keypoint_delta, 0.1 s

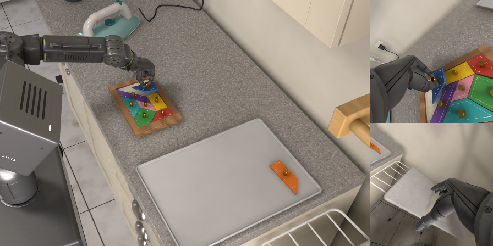R 221 752 262, 0 100 0, 93 0 37, 81, tips 13 -10 103, 18 89 104, 3 90 105, -11 90 102, -24 88 86. L -125 952 1059, 0 100 -1, -76 0 -65, 1, tips 12 -30 104, 13 -51 105, 6 -37 56, -8 -35 50, -18 -34 45. Base. Camera 1937, 0 73 68, 100 0 0

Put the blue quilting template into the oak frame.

R500500500 L497505516503501505494501501t501494499i501506499m500500501r500500500l500500500 B500500500
